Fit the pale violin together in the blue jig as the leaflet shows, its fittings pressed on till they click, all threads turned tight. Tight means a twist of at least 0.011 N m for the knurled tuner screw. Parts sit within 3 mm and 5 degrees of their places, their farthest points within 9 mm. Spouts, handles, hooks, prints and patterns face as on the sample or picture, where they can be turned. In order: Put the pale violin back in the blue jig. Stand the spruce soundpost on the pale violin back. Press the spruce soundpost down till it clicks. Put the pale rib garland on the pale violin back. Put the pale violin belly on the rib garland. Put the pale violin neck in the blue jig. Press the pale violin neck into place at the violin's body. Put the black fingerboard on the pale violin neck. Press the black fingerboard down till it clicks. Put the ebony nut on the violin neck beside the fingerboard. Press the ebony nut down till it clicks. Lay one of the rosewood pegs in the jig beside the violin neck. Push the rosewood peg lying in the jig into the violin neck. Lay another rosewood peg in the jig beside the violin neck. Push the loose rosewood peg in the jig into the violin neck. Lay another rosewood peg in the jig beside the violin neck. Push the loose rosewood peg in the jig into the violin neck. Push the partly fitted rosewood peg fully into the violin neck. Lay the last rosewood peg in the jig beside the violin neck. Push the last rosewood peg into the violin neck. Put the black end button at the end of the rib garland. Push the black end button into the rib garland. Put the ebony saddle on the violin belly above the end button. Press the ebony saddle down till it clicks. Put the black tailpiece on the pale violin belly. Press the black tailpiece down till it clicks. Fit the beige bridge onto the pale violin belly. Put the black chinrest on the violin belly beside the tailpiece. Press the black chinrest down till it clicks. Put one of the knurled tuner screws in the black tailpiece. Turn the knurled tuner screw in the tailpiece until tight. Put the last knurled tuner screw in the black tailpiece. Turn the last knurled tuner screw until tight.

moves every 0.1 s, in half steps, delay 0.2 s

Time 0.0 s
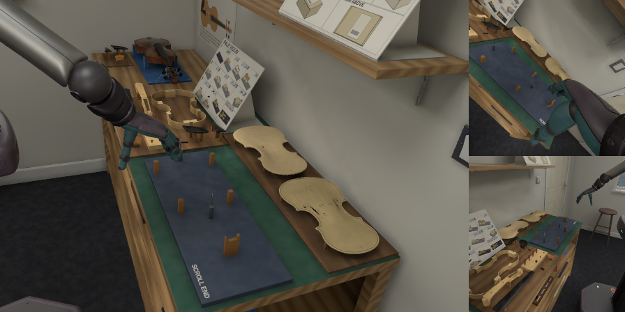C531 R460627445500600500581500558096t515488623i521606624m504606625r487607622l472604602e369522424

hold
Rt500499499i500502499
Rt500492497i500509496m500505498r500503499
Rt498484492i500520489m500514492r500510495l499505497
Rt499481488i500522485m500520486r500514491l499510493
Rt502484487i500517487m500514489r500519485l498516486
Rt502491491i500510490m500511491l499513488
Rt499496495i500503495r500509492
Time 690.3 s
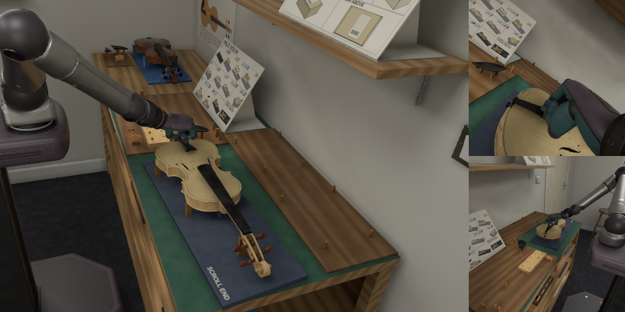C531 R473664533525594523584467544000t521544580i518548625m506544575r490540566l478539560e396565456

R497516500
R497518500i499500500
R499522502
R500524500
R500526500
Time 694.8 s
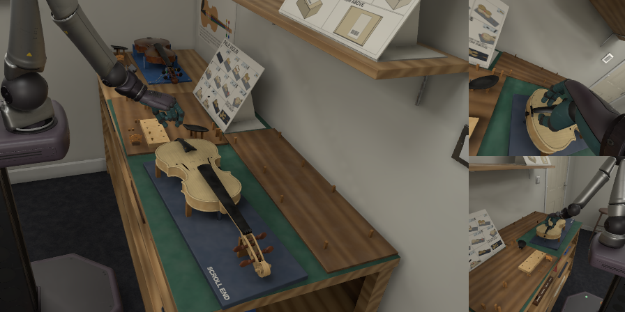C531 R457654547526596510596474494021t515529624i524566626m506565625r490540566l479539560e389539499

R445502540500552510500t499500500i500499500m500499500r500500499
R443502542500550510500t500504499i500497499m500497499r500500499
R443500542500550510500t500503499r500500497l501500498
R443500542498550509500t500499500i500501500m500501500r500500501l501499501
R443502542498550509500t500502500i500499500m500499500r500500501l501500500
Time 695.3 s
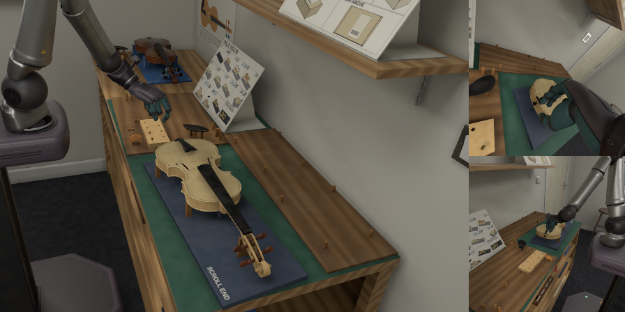C531 R446654555523597501590479461016t515532624i524562625m506564624r490540564l478540558e397541509

R446504541498550509500i500499500r500501498l500500498
R446508541500550510500r500500497
R446512541500550510500t500497501i500502501m500500501r500500502l500500502
R446522541498550509500r500500502l500500502
R447534540499548507500r500500502
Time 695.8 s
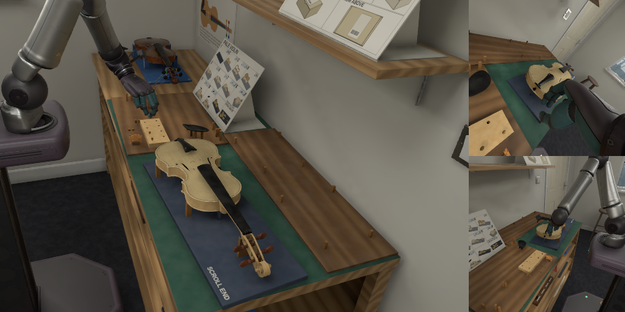C531 R435655564516599494572484433014t515533624i524562625m506563625r490540564l479539557e408547521

R447554540499548507500t500499500r500500501l500500501
R449570538499548507500
R455584533499542507500
R463586527501536506500
R472572519499526504500e540566553
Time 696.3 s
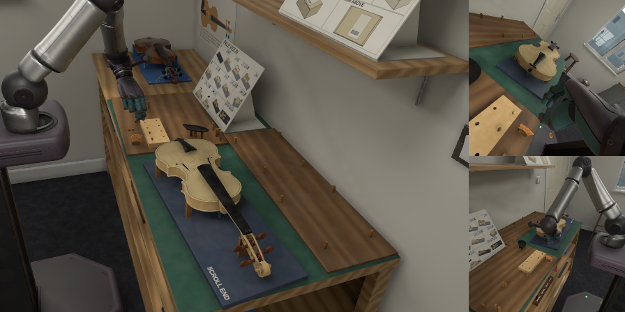C531 R425666572508599489547487413018t515530624i524563626m506563625r490540566l478539560e419559537

R480552512500518503500
R488530506
hold
hold
hold
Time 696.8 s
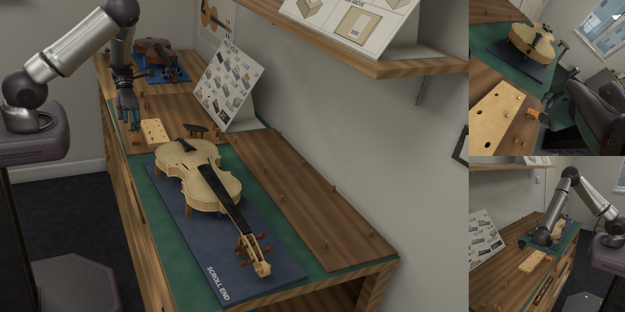C531 R421676575505599488536487408018t515530624i524563626m506563625r490540566l478539560e424569545

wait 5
R500500497
hold
hold
R500498497
hold
R500498497
hold
hold
R500504497
R501512498
R503524500498502499500
R503534500
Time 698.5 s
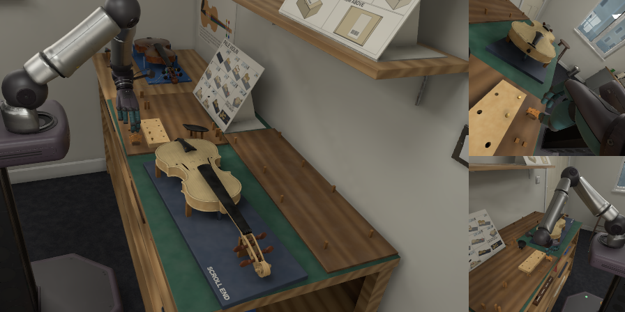C531 R421677575505599488536487408018t515530624i524563626m506563625r490540566l478539560e425569545

R501536498
R501532496
R501520496
hold
R500504497
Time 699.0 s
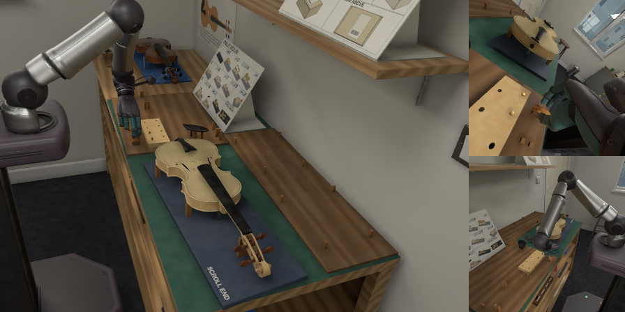C531 R422684575505599487535486407018t515530624i524563626m506563625r490540566l478539560e427574548

hold
Rt500505500i500494500m500495500
hold
Rt500505500i500494500m500494500
Rt500504500i500494500m500494500
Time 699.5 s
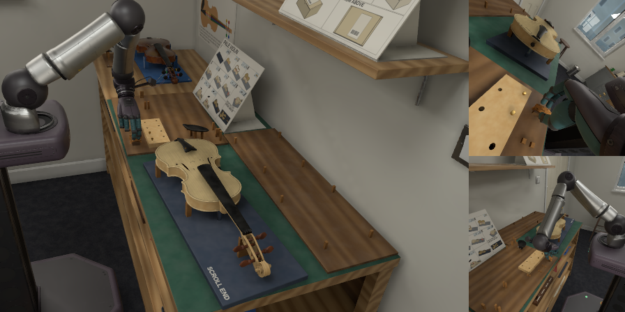C531 R422684575505599487535486407011t515534624i524559626m506560626r490540566l478539560e427574548

Rt500504500i500494500m500494500
Rt500504500i500494499m500494499
Rt500505500
Rt500503499m500499499
Rt501507497i499497499m500497498r500500498l501500498
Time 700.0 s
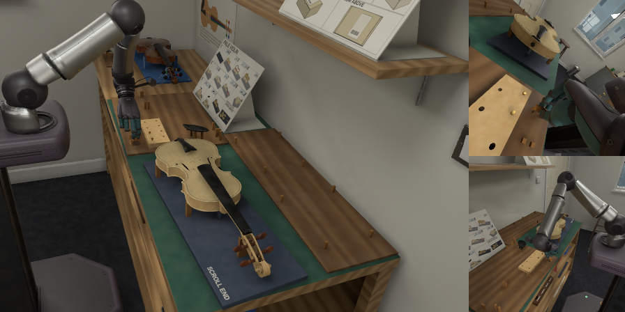C531 R422684575505599487535486407000t515538625i524552626m506552626r490540566l478539560e427574548

Rt501509496i498495498m499496498r500500497
Rr500500497l501500497
Rr500500497
Rr500500497l501500497
R500496497r500500497
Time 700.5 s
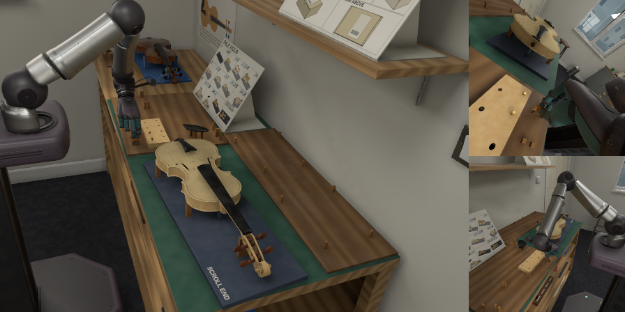C531 R422684575505599487535486407000t515539624i523551625m506552625r490540563l479539557e427574548

R500486497
R500470497r500500497l500500498
R503448493
R508426486
R521406474r500501498l500501498
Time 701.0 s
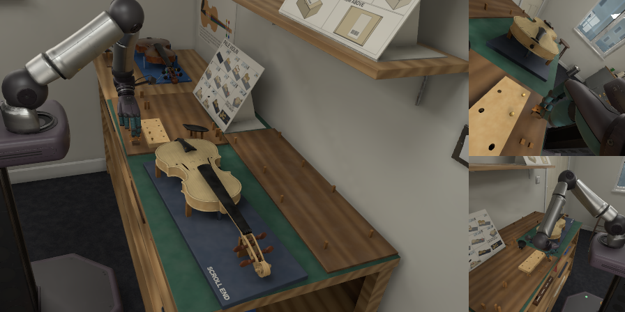C531 R422681575505599488535486407000t515539624i523551625m506552625r491540559l479539553e426571547

R533392462500498500500
R544386451
R552390442500496500500r499502499l500501499
R564402431
R575420419500496500500e454446407
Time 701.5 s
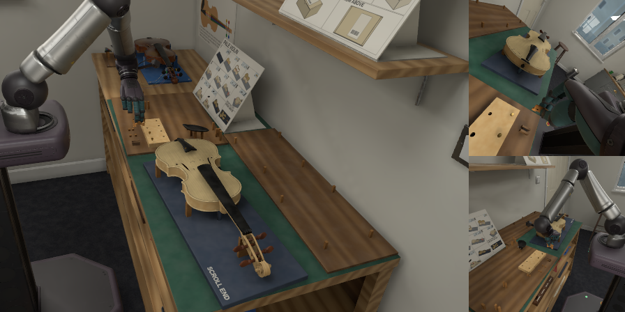C531 R429660568505599488536487408000t515539624i523551625m506552625r490541556l479541551e418556531

R586446410498496499500e462460413
R591468403498494499500
R596484400500494500500
R596492397500494500500
R596496397
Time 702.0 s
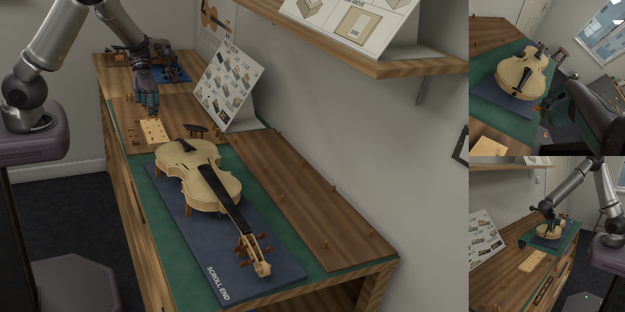C531 R446650551505599488539487409000t515539624i523551625m506552625r490542556l478541551e410548514

R596498397501494498500
R597498398
R597500398501494498500
R594504399e509514451
R591514403498494499500
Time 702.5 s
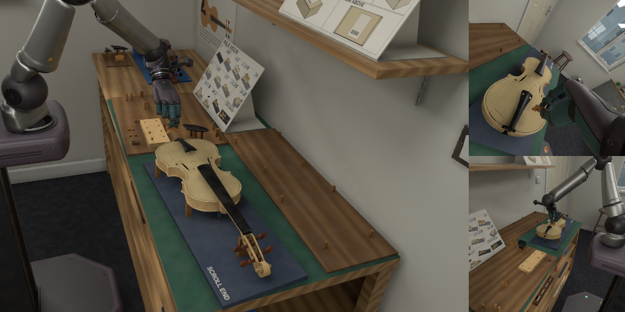C531 R465649531505599489543488410000t515539624i523551625m506552625r490542556l478541551e408547504

R580526413
R568536429500496497500
R547538448501496498500
R530532465
hold
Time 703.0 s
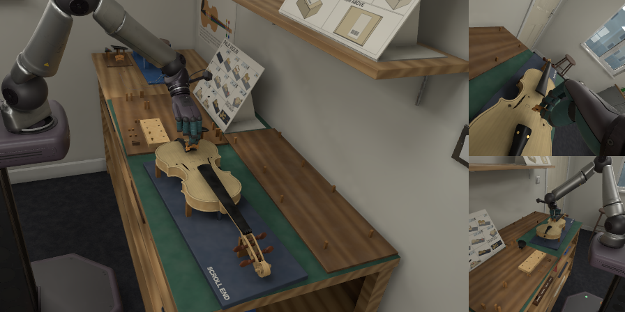C531 R481655515506599489545488412000t515539624i523551625m506552625r490542556l478541551e412552496

hold
R501502496
hold
R498500499
Rt500509498r500501500l500501500
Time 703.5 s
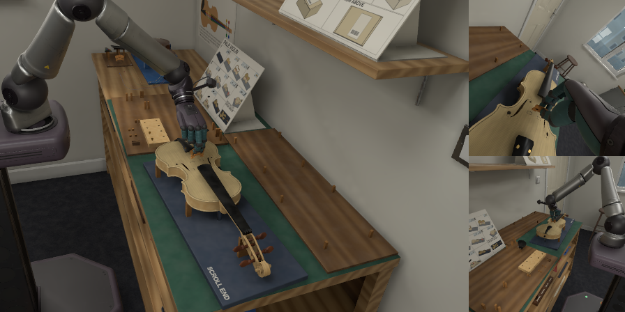C531 R483657512506599489546488412000t515539624i523551625m506552625r490542556l478541551e414553495

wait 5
R499498502
hold
hold
hold
hold
R499504502500502503500
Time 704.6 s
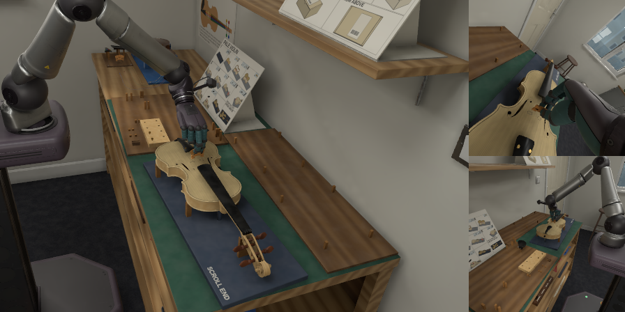C531 R483657512506599489546488412000t515539625i523551625m506552625r490543556l478542551e414553495

R497510503503504505500
R499514504503504505500
R499514502
R499514502502502501500
R497512500502502501500
hold
